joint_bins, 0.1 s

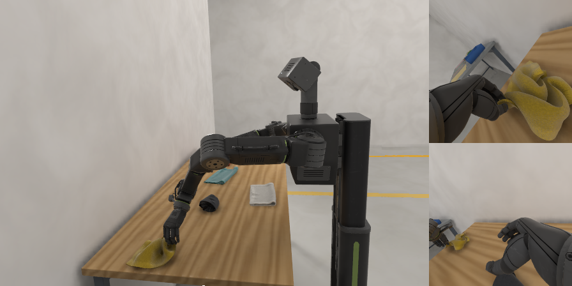R joints 54 71 -69 99 135 -29 3, 528 -225 196, -8 85 -53, 100 10 0, 51, tips 13 7 104, 18 71 106, 3 71 105, -11 71 103, -23 70 93. L joints 98 17 -138 82 74 -78 142, 570 220 66, 2 9 -100, -32 -94 -9, 1, tips 14 -35 103, 17 -50 105, 3 -47 104, -10 -44 102, -23 -46 92. Torso joints 747. Base. Camera 182 1235 676, 19 -96 -22, -98 -18 -6

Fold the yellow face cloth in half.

128 128 128 128 128 128 128 160 128 128 128 128 128 128 128 128 128 128 128 128 128 128 128 134 130 128 133 126 130 121 0 128 128 128 128 128 128 128 128 128 128 128 128 128 128 128 128 128 128 128
